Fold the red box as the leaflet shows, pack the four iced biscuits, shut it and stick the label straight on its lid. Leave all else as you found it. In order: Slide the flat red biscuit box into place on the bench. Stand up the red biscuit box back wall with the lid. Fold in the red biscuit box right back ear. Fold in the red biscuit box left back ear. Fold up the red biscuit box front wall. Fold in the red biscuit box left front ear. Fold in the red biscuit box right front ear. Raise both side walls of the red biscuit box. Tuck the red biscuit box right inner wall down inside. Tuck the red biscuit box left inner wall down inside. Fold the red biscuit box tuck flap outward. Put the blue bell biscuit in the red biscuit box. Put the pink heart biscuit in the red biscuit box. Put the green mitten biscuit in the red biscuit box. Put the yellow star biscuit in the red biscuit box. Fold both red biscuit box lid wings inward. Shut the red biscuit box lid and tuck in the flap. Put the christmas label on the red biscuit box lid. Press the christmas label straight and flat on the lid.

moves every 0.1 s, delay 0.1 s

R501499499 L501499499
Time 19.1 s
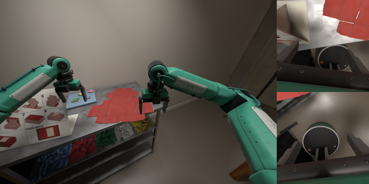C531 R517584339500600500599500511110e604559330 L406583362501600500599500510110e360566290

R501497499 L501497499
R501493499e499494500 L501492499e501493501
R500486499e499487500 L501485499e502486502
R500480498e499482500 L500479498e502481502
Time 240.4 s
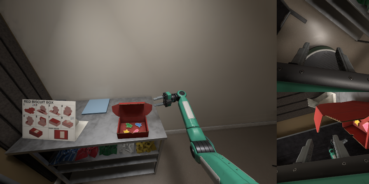C531 R529610392403516483517599498047e582627313 L409682276497594534585485550062e428642167

R501497499514495496500 L511478540506518498500
R501498499513495496500e508490506 L512477540505518497496
R501498499513495496500 L512476539505518497500
R501499499513495496500e509489505 L513475539505518498493
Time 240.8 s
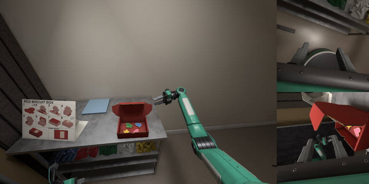C531 R529609392406527478522595522043e584623316 L415671296512590541596478520059e413649183

R500498499513494497500 L513475539505518498500
R501498500514494497504 L513474539505518498500
R500499500514495496500 L513474539505518497500
R500498500513495496497e508491504 L514473539506518497500
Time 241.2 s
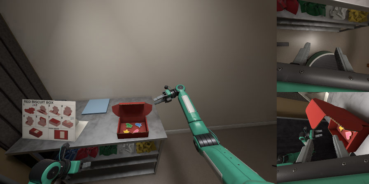C531 R529610393409535477524588541047e587619318 L420662312524587542597475495058e400652204

R500498500513495496500 L514473539506518498503
R500499501514495497500 L514473539505518498497
R499499501514495497508 L513473539505518497500e493494556
R499499501513495496500 L513472539506518497500e497492555
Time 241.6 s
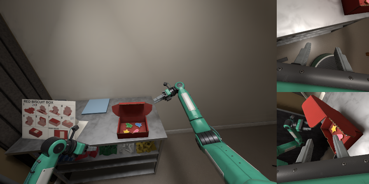C531 R529609393414546479524575562047e589616319 L427648332541582540589474463055e392651228

R500499501513495496500 L514472539505518498500e498489556
R499499501513495497515 L514473539505518498500
R499500501514495497500 L515473539506518498500
R499500501514495497487 L514473539506517498503
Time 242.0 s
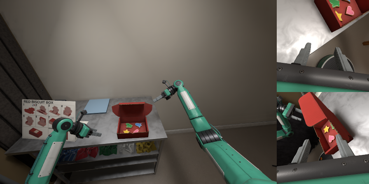C531 R528609394418554482522559578061e590614320 L433637349554578532574475437055e391647252

R498499501513495496500 L514473540505517498500
R498499502513495496500 L514473540505518498494
R498500502514495497500 L513474540505518497500
R498500502514495497500 L513474541506517497500e516471550
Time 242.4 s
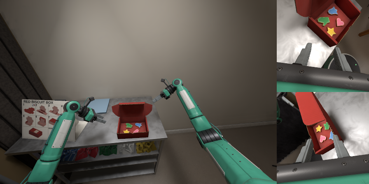C531 R528610395422562488518541590048e591613320 L439625367564574522553479418052e392637275

R498500502513495497500 L513475541506517498500
R499500503513495497503 L513476541506517498500
R498500503514495496500 L512476542506518498500
R498500502512495497500 L511480536505515499503
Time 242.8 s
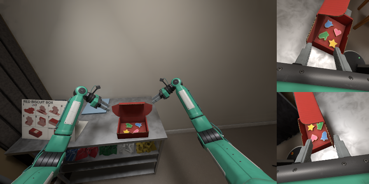C531 R527610397426567495512521597051e592613320 L445615386571570509527484405052e399622296

R499499500507497499500 L506489520503508500500
L501497504501502500495
hold
hold
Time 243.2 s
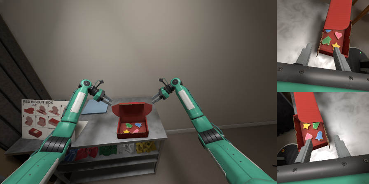C531 R526610397427569498509512599051e592613319 L447611394572569503516487402050e403610306

hold
hold
hold
L500499499
R498498498
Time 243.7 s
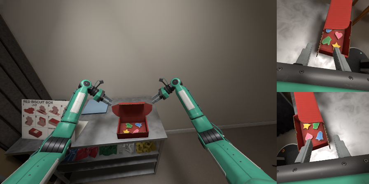C531 R526610398427569498509512599051e593613319 L447611394572569503516488402050e403610306

hold
R499499499
hold
hold
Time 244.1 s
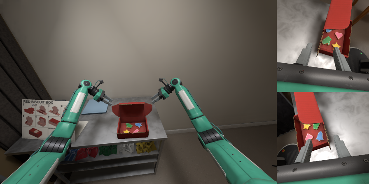C531 R526610398427569498509512599051e592613319 L447611394572569503516488402050e403610306

R498512498 L503510498
R496524497 L506522497
R495529496 L507527497
R495528496500500499500 L507525497
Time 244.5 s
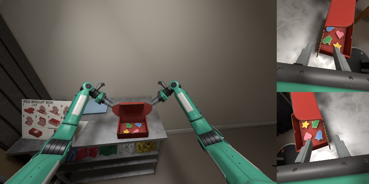C531 R525617397427569498509512599051e592615318 L449617394572569503516487402050e404613305

R495529496 L507525496500501500500
R495526497 L506524497
R497516497 L503514498
R499504498 L500504498
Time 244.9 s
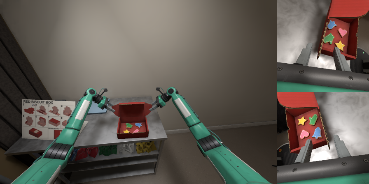C531 R523630396428569498508512599051e591620314 L452628393573569502515487402050e406618303

hold
hold
L500498499
hold
hold
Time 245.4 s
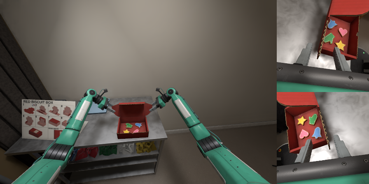C531 R523630396428569498509512599051e591621314 L452628393572569503516487402050e406618302

L500498499
hold
L500498499
R500499499
hold
R500499499500500500460 L500499499500500500460
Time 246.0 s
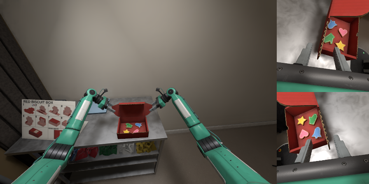C531 R523630396428569498509512599051e591621314 L452628393572569503516487402050e406618302

R500499499500500500460 L500499499500500500460
R500499499500500500460 L500499498500500500460
R500499498500500500471 L500499498500500500476
hold
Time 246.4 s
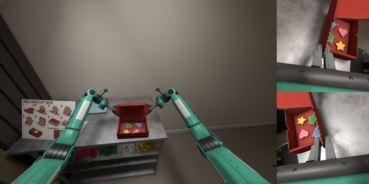C531 R523630396428569498509512599011e591621314 L452628393572569503516487402004e406618302

hold
R499499498501504500500 L501499497501496500500
R498499495502511499500 L502499494502489501500
R497499492503516499500 L503499492503483501500
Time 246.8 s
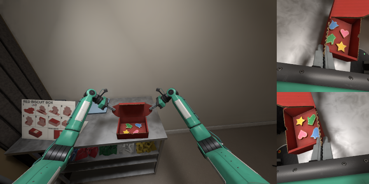C531 R523630395428570502513511598002e592622313 L452628392572569507520488403002e405619301

R497499490504518499500 L504499491504482501500
R497499491503518499500 L504499491503482501500
R497500491503518499500 L504499491503482501500
R497500492503518499500 L504500492503482501500
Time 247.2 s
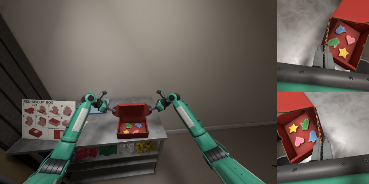C531 R522630392433570524539506592002e596629305 L453628390565570529546493412002e403629292

R496500492503518499500 L504500492503482501500
R496500493502517500500 L505500493503482501500
R495500493502517500500 L505500494503482500500e512516485
R495500493502518500500 L506500494502482500500
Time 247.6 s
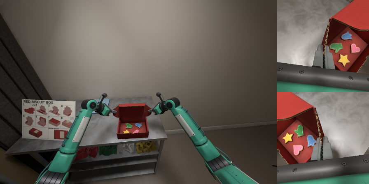C531 R521630390442569542560502580002e597634298 L454628387555569547566498425002e404637283

R495500493502518500500 L506500494502482500500
R495500494502517500500 L506500494503483500500
R495501494502517500500 L505500494503483500500
R495501494502518501500 L505500494503482500500
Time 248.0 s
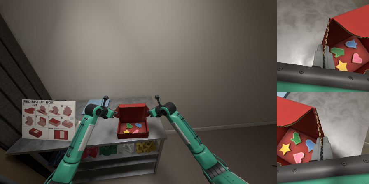C531 R519630387458567561582499557002e593640293 L456628385537567564586500449002e410643278

R495501494502517501500 L505500494503482499500
R494501495502517501500 L506501495503483499500
R494501496502518502500 L506501497504483499500
R494501496503518502500 L506501497504483498500
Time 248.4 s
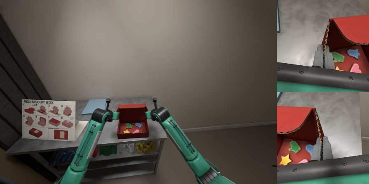C531 R517630385476564573594498533003e584645290 L459629383519564574597501475002e418648273

R495501496503517502500 L506500496504483498500
R495501496503517502500 L506500496504483498500
R495501495502517502500 L506500495504482498500
R496502494505514502500 L504502494506485499500
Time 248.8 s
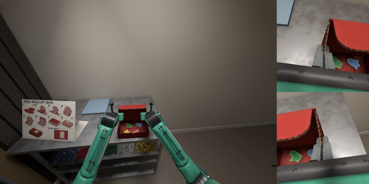C531 R515631384492560580600500510003e572650286 L461629382502560580600500498002e430652270

R498505492510509502500 L503504492511491499500
R500507489514505501500 L501506490515495500500
R501508488516502501500 L500507488517498501500
R502509489518501501500 L500509488518500501500
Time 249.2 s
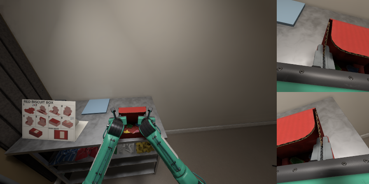C531 R513633380503545589600503495003e569654278 L463632379489545589599497514002e436656260

R502510490518501501500e516508471 L500510489519500501500
R501511491518501500500e514506473 L499511490519499501500
R501511491518501500500 L500511491519499501500
R501512492519501501500 L500512491519500501500
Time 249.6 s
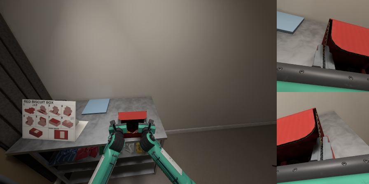C531 R514638377503519598600506496003e575658265 L463636375488519597599494513002e433660244

R501512492518501501500 L499512492519500500500
R501510494514500500500 L500510493514500500500
R501505497 L501506496
hold
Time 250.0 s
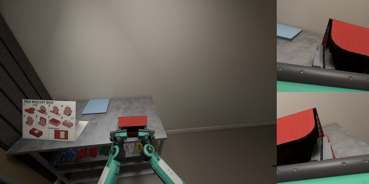C531 R514643374503496600600507498002e577659256 L463641372488496599599493512002e441662231

L499500499500500500500
hold
L499499498501500500517
hold
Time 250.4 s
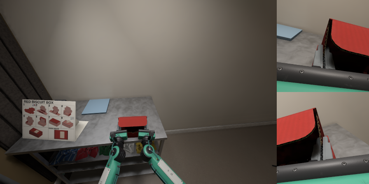C531 R514643374503496600600507497002e577659255 L463641372488495599599493511002e442662230

hold
hold
L502500487
L504500466499500499500
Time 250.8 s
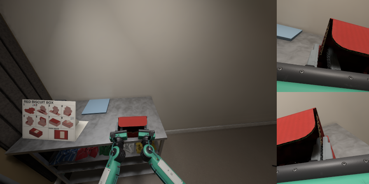C531 R514643374503497600600507497002e577659255 L463641371488495599599493512019e443662230

L500495462496501498500e485500471
L491488476491502498500e461501495
L485484491486503497500e450500517
L483483499484504497500
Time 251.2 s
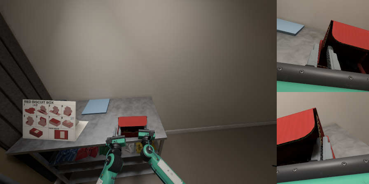C531 R514642374503496600600507497002e577659256 L462639360489502599599491511019e435662221

R500500500501500500500 L484482502483505497500
L485481502483505496500
L488483504483504496497
L492485507483504495507
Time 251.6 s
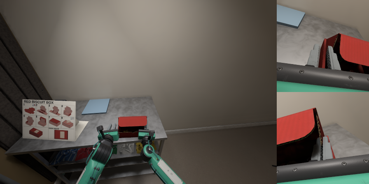C531 R514643374503496600600507497002e577659255 L455631360498531595599487506019e417660234

R500499499 L496487510483504495505
L501490513483504494500e496488547
L505491515483504494496
L508492517483504494500
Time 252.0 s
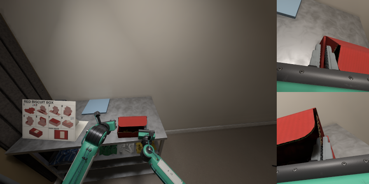C531 R514643374503496600600507497002e577659255 L454626365508554584598480504007e413655253

L511494519484504493500
L513496519484504493500
L514498518484504495493
L518501517483504496500
